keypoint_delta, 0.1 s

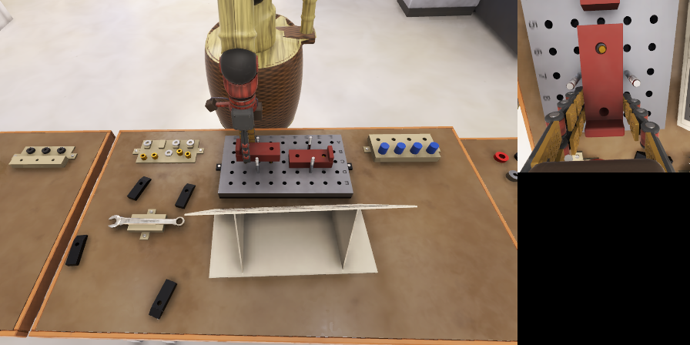R -58 617 535, -1 100 0, -2 0 -100, 49. Base. Camera 709, -3 81 59, 100 4 0

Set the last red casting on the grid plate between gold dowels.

R498496499504500491504500510
